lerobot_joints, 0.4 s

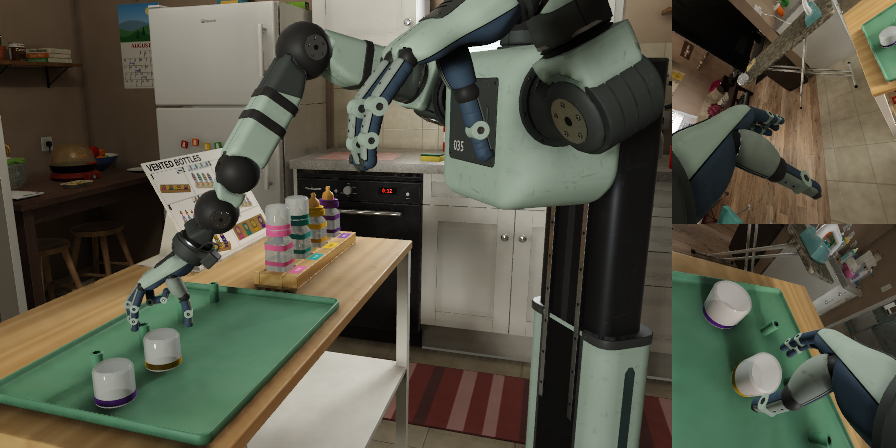R joints 111 -11 9 83 19 7 20, 603 -120 77, 0 0 -100, 98 -19 0, 71, tips 13 -2 104, 20 81 106, 5 82 105, -9 34 55. L joints 153 -8 -77 119 -69 -18 -22, 385 409 395, 0 0 -100, -100 0 0, 81, tips 13 10 103, 18 -89 104, 3 -90 105, -11 -90 102. Torso joints 791. Base. Camera 563 817 442, -25 -94 -23, -96 26 -1
{"right_j1.pos": 111.1, "right_j2.pos": -11.4, "right_j3.pos": 9.5, "right_j4.pos": 83.3, "right_j5.pos": 18.7, "right_j6.pos": 7.3, "right_j7.pos": 19.7, "right_grip.pos": 87, "right_thumb_x.pos": 12.7, "right_thumb_y.pos": -1.5, "right_thumb_z.pos": 104.2, "right_index_x.pos": 19.7, "right_index_y.pos": 81.2, "right_index_z.pos": 105.6, "right_middle_x.pos": 5.0, "right_middle_y.pos": 81.9, "right_middle_z.pos": 105.2, "right_ring_x.pos": -8.7, "right_ring_y.pos": 33.7, "right_ring_z.pos": 55.4, "left_j1.pos": 153.1, "left_j2.pos": -7.7, "left_j3.pos": -76.9, "left_j4.pos": 119.1, "left_j5.pos": -69.1, "left_j6.pos": -18.0, "left_j7.pos": -21.7, "left_grip.pos": 100, "left_thumb_x.pos": 12.6, "left_thumb_y.pos": 10.3, "left_thumb_z.pos": 103.3, "left_index_x.pos": 17.7, "left_index_y.pos": -89.0, "left_index_z.pos": 104.3, "left_middle_x.pos": 3.4, "left_middle_y.pos": -89.5, "left_middle_z.pos": 105.3, "left_ring_x.pos": -10.5, "left_ring_y.pos": -90.1, "left_ring_z.pos": 102.1, "t1.pos": 791.1, "forward.pos": 0.0, "left.pos": 0.0, "turn_left.pos": 0.0}

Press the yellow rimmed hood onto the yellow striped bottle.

{"right_j1.pos": 106.4, "right_j2.pos": -11.6, "right_j3.pos": 8.6, "right_j4.pos": 80.0, "right_j5.pos": 18.7, "right_j6.pos": 8.8, "right_j7.pos": 19.6, "right_grip.pos": 65, "right_thumb_x.pos": 12.7, "right_thumb_y.pos": 9.4, "right_thumb_z.pos": 104.1, "right_index_x.pos": 19.7, "right_index_y.pos": 74.1, "right_index_z.pos": 105.6, "right_middle_x.pos": 4.9, "right_middle_y.pos": 73.2, "right_middle_z.pos": 105.2, "right_ring_x.pos": -8.7, "right_ring_y.pos": 33.9, "right_ring_z.pos": 54.9, "left_j1.pos": 153.1, "left_j2.pos": -7.6, "left_j3.pos": -76.9, "left_j4.pos": 119.1, "left_j5.pos": -69.1, "left_j6.pos": -18.0, "left_j7.pos": -21.7, "left_grip.pos": 100, "left_thumb_x.pos": 12.6, "left_thumb_y.pos": 10.3, "left_thumb_z.pos": 103.3, "left_index_x.pos": 17.7, "left_index_y.pos": -89.0, "left_index_z.pos": 104.3, "left_middle_x.pos": 3.4, "left_middle_y.pos": -89.5, "left_middle_z.pos": 105.3, "left_ring_x.pos": -10.5, "left_ring_y.pos": -90.1, "left_ring_z.pos": 102.1, "t1.pos": 791.2, "forward.pos": 0.0, "left.pos": 0.0, "turn_left.pos": 0.0}
